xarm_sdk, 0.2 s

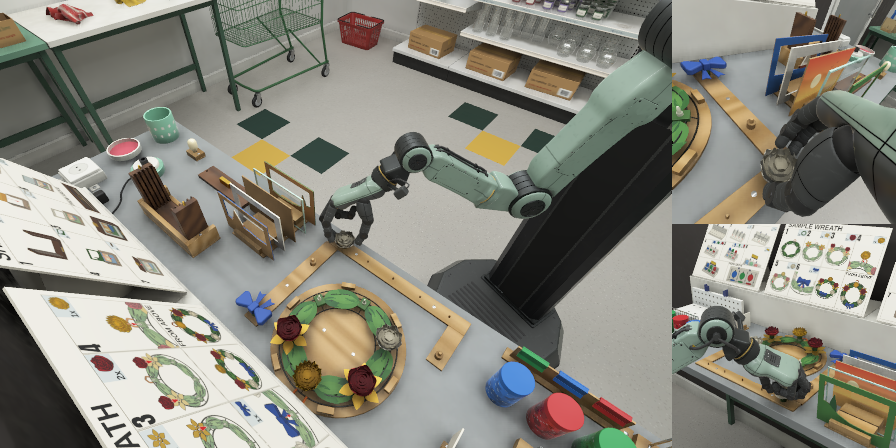R 627 -221 37, 25 25 -94, 72 -69 0, 47, tips 20 23 148, 31 90 150, 8 90 149, -13 48 78. Camera 933 227 711, -34 -56 -76, -86 52 1
arm.set_servo_cartesian([627.2, -220.9, 36.7, 179.8, -20.5, 46.1])
arm.set_gripper_position(350)
arm.move_thumb(19.6, 23.0, 148.2)
arm.move_index(30.6, 89.5, 149.9)
arm.move_middle(8.3, 89.6, 149.2)
arm.move_ring(-13.3, 48.5, 77.6)

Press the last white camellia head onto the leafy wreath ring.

arm.set_servo_cartesian([627.2, -220.9, 45.6, 179.8, -20.5, 46.1])
arm.set_gripper_position(234)
arm.move_thumb(20.6, 37.0, 146.2)
arm.move_index(29.6, 80.5, 148.9)
arm.move_middle(8.3, 81.6, 148.2)
arm.move_ring(-13.3, 48.5, 73.6)
